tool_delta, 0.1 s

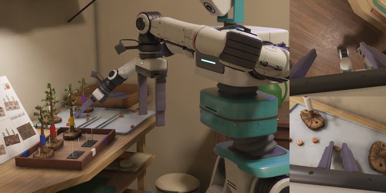R -331 535 2226, -74 67 7, 9 0 100, 24. L 12 328 1318, 0 100 0, -33 0 94, 128. Base. Camera 559, 0 20 98, 100 2 0

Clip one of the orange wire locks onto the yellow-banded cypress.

R500500500500500500476 B500500500
